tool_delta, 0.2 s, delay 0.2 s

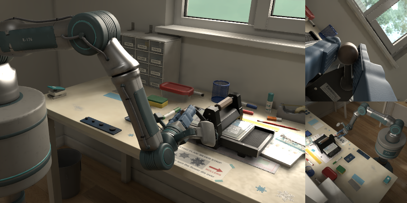R 143 405 927, 46 -20 86, 64 -59 -48, 25. Base. Camera 558, 1 38 93, 100 -4 0

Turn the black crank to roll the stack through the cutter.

R485546496474491608510 B500500500
